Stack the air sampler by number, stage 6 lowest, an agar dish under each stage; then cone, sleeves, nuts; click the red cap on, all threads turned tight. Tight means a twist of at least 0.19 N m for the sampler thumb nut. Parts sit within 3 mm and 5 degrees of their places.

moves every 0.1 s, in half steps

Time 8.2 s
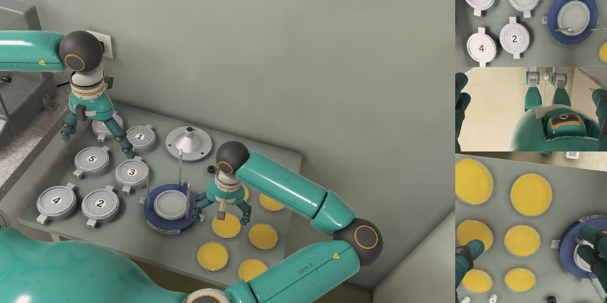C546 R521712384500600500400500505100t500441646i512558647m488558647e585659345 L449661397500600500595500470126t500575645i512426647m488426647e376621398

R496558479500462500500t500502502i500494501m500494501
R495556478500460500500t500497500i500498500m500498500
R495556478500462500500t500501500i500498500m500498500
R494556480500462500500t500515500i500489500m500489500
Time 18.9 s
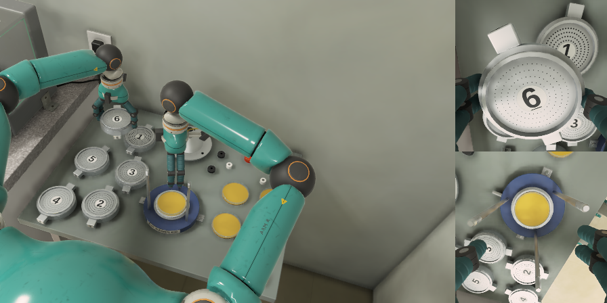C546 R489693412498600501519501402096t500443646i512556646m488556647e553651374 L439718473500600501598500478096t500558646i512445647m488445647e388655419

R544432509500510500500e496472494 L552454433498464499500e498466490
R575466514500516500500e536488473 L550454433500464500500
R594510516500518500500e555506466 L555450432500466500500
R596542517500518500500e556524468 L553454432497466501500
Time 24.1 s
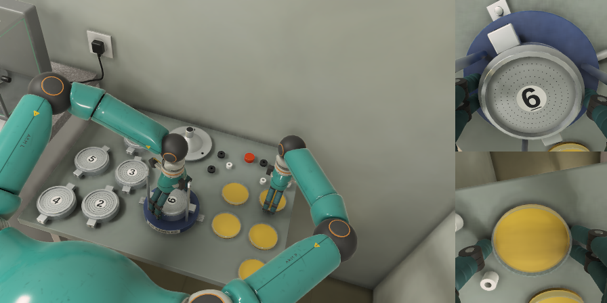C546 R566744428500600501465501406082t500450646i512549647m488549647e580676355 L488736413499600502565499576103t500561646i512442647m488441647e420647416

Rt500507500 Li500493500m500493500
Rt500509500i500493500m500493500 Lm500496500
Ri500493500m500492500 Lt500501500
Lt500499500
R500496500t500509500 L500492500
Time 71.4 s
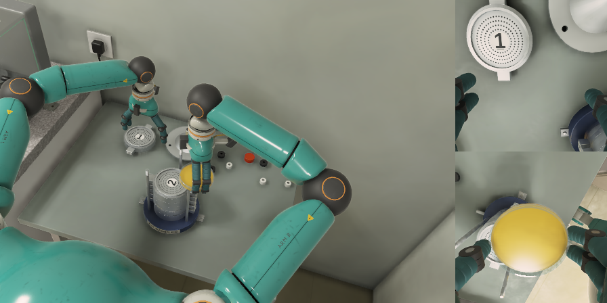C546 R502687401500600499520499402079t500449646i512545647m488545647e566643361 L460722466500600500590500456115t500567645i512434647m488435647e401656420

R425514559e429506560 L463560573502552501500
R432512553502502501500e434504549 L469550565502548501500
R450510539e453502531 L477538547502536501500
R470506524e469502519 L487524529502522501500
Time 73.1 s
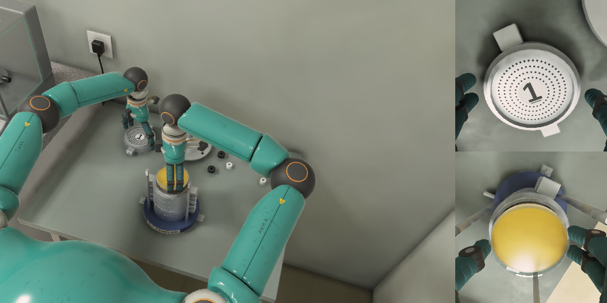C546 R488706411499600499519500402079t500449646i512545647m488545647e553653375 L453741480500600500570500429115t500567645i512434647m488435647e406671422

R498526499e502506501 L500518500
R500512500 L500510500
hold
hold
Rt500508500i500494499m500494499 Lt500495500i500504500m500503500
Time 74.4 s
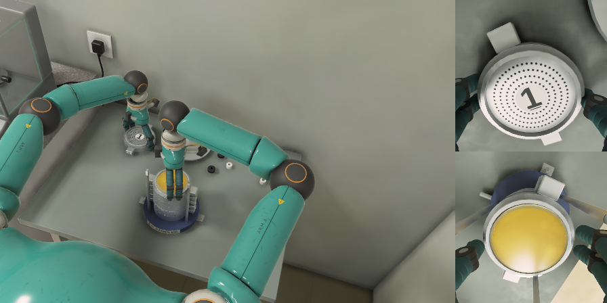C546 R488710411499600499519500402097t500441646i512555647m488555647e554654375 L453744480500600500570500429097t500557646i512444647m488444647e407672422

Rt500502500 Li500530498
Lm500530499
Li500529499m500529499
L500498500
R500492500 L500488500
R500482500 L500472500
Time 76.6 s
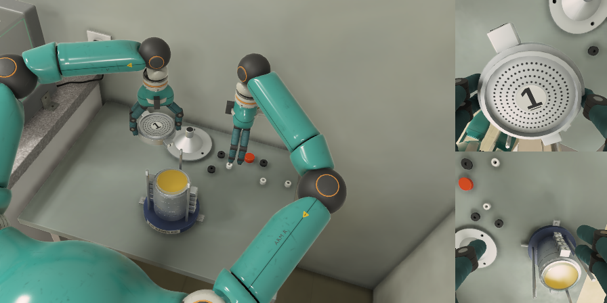C546 R531683426499600500492499400096t500443646i512556647m488556647e565645363 L475688437500600501596500526096t500557646i512444647m488444647e404635413

R576500526501514498500 L544504412500434500500e523468482
R574500525501514498500 L544508412498436499500e528470482
R567500521501512498500 L541508418498440499500
R554500517500510500500 L536508429500446500500
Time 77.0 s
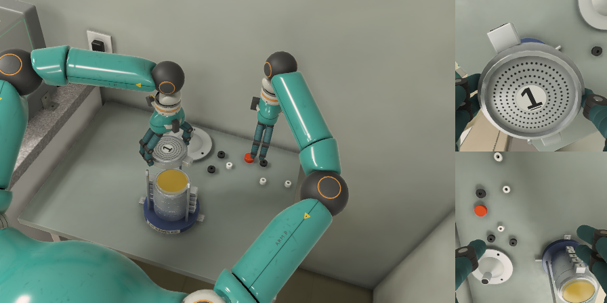C546 R546683431499600500482500402096t500443646i512556647m488556647e566646363 L485689419500600501575499566096t500557646i512444647m488444647e410629409

R535500514500508500500 L527504449500460500500
R520500509 L517502468500474500500
R509500504501502498500 L507502484
hold
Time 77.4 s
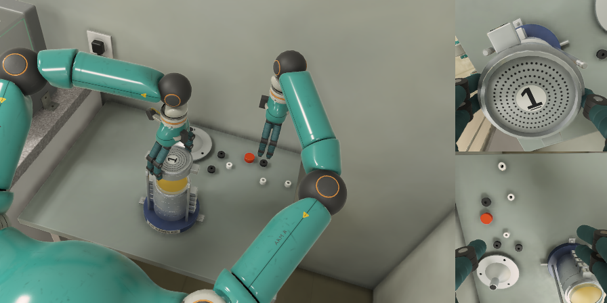C546 R550683433499600500479500402096t500443646i512556647m488556647e566647363 L488690413499600502564499577096t500557646i512444647m488444647e414626407

L500498500498500499500
R500500500 L499498502
L499500502
L499512502
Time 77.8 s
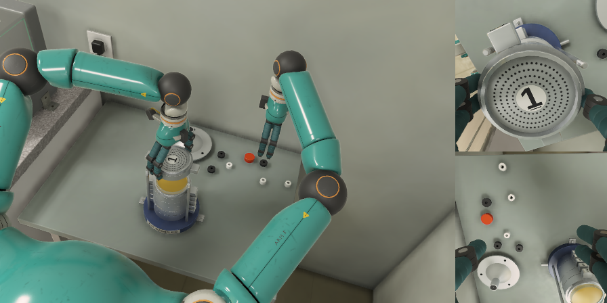C546 R550683433500600500479500402096t500443646i512556647m488556647e566646363 L488690413500600501564499577096t500557646i512444647m488444647e414626407

L501528503
L501552503
L502570501502500501500
L500568500
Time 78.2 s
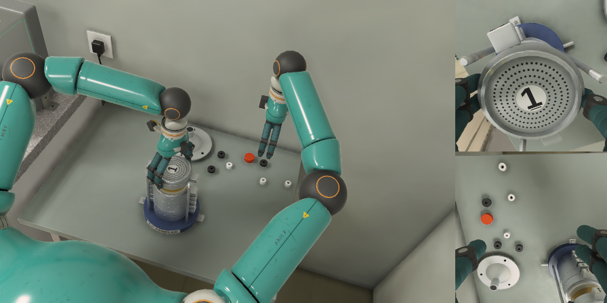C546 R550683433500600500479500402096t500443646i512556647m488556647e566647363 L488702413499600502564499577096t500557646i512444647m488444647e415630410

L500554500
L500536500
L500522500
L500510500
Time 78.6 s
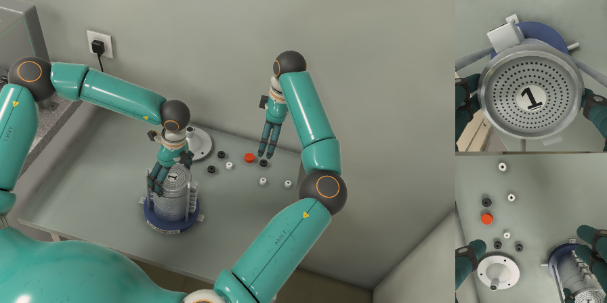C546 R550683433500600500479500402096t500443646i512556647m488556647e566646363 L488709413499600502564499577096t500557646i512444647m488444647e416634412

hold
L500500500
hold
Lt500474499i500522500m500522500
Lt500491501i500508501m500508501
L500498500t500501500i500499500m500499500
L500496500t500502500i500498500m500498500
L500494500t500502500i500497500m500497500
L500488500t500503500i500496500m500496500
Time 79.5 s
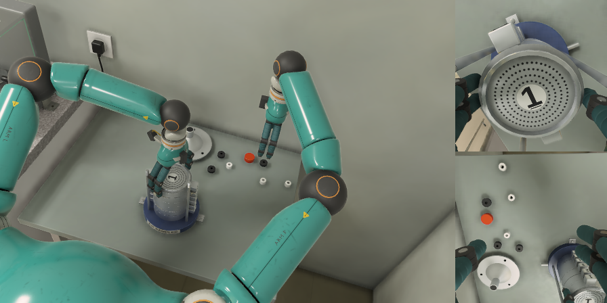C546 R550683433500600500479500402096t500443646i512556647m488556647e566647363 L488709413499600502564499577103t500561646i512441647m488441647e415634412

L500476500t500508500i500492500m500492500
L499452502t500506500i500494500m500494500e492476488
L500428504500498500500t500503500e493466481
L498410514500496500500e491466481
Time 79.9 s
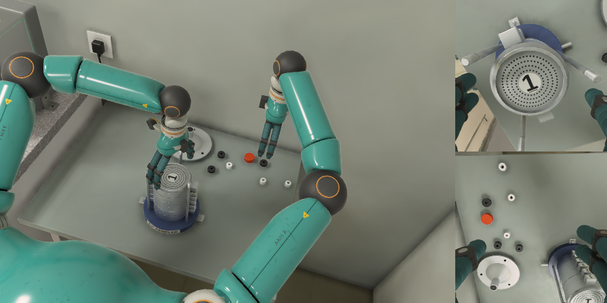C546 R550683433500600500479500402096t500443646i512556647m488556647e566647363 L488697414500600502563499578116t500567646i512435647m488435647e414630409

L496410529500494500500t500499500e492472483
L491442555500490500500
L489482578498486499500
L487524588498484499500
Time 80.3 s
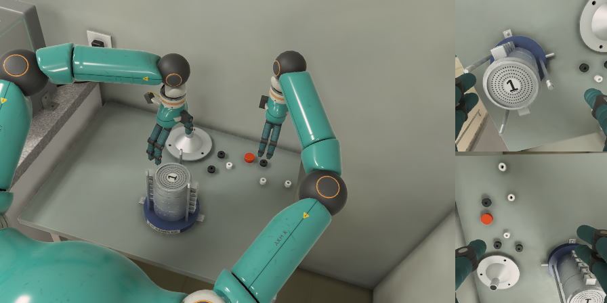C546 R550683433500600500479500402096t500443646i512556647m488556647e566646363 L486687427500600501556499583115t500566646i512435647m488435647e413628408

L487550586500484500500
L489562583500484500500
L489566578500484500500
L490574572500486500500
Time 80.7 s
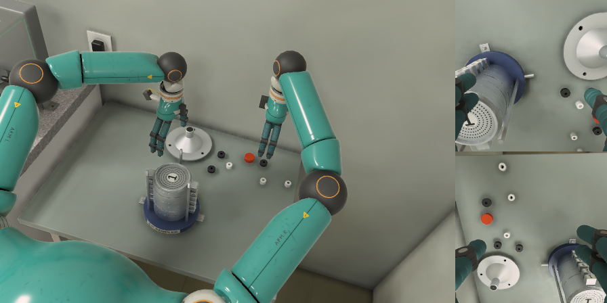C546 R550683433500600500479500402096t500443646i512556647m488556647e566646363 L483700444500600500546500589115t500566646i512435647m488435647e415637413

L492578567502488501500
L494578552503490499500
L496574538501492498500
L497558521
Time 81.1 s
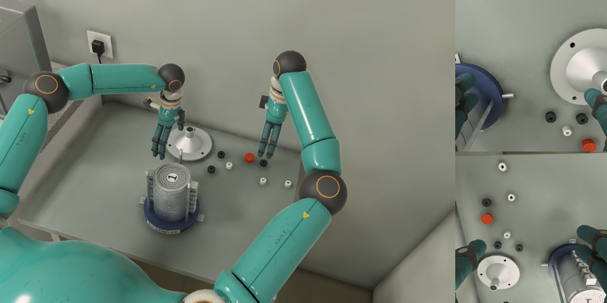C546 R550683433500600500479500402096t500443646i512556647m488556647e566646363 L482717455500600500540500592115t500566646i512435647m488435647e417647417

L499538508
L499516502
hold
L500500500
hold
B501500500
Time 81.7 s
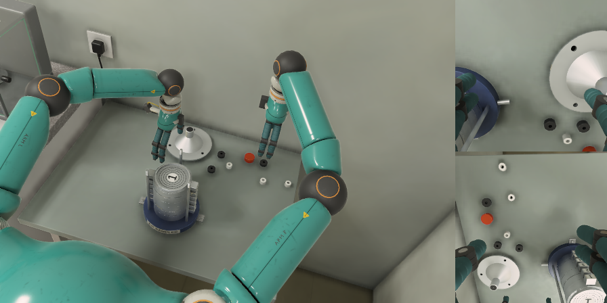C546 R550683433500600500479500402096t500443646i512556647m488556647e566646363 L481720455500600500540500592115t500566646i512435647m488435647e418650418

B509501498
B524502494
L502502505 B540503490
B550504489
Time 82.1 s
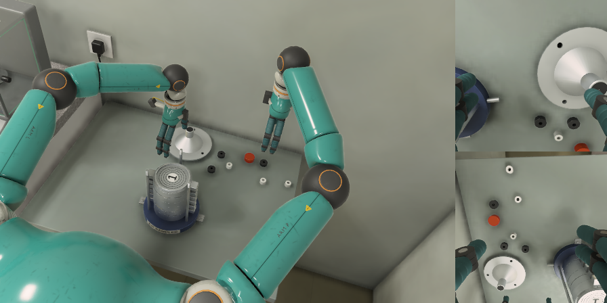C546 R554682439500600501478501403096t500443646i512556647m488556647e569646370 L486720463500600501541499591115t500566646i512435647m488435647e421650427

B550504489
B543503490
B528502493
hold
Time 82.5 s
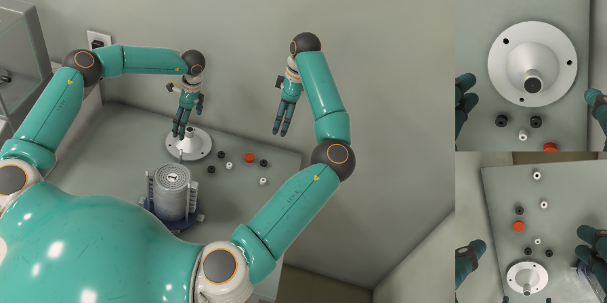C546 R563684456500600500475500403096t500443646i512556647m488556647e575646385 L495721481500600500544500590115t500566646i512435647m488435647e429650446

hold
hold
hold
hold
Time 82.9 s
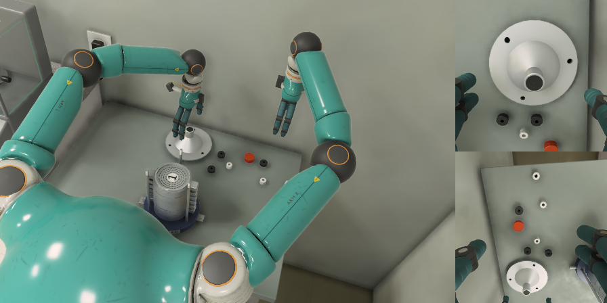C546 R562683455500600500475500403096t500443646i512556647m488556647e575646385 L495720480500600500544500590115t500566646i512435647m488435647e429650445

hold
hold
hold
hold
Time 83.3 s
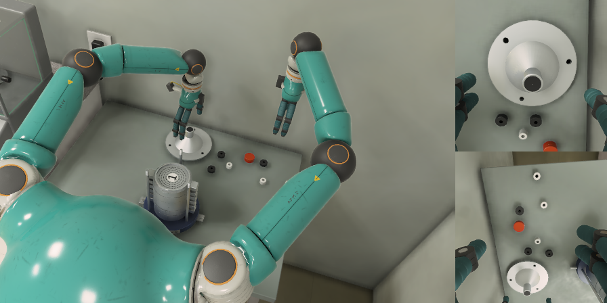C546 R562683455500600500475500403096t500443646i512556647m488556647e575646385 L495720480500600500544500590115t500566646i512435647m488435647e429650446

hold
Lt500495500i500504500m500504500
L500502500t500488500i500511500m500511500
L500504500i500511500m500511500
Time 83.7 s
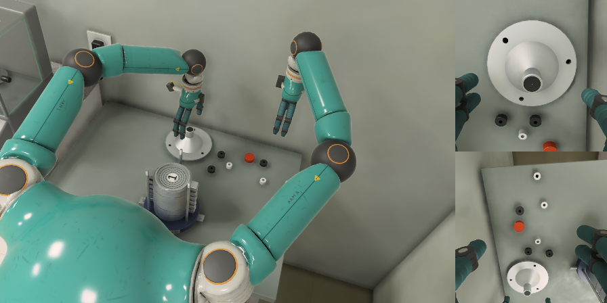C546 R562683455500600500475500403096t500443646i512556647m488556647e575646385 L495720480500600500544500590105t500561646i512439647m488439647e429650446

L500506500t500492500i500511500m500511500
L502508501t500495500i500511500m500511500
L502510501t500496500i500511500m500511500
L502512501t500495500i500511500m500511500
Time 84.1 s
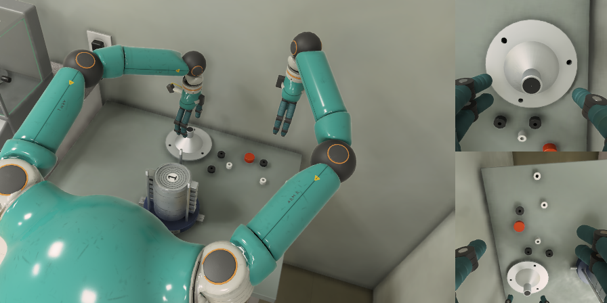C546 R562683455500600500475500403096t500443646i512556647m488556647e575646385 L495722480500600500544500590083t500553646i512453647m488453647e430651446

L502512501t500493500i500512500m500512500
L502516501t500491500i500512500m500512500
L502518501t500491500i500512500m500512500
L502518501t500491500i500505500m500505500
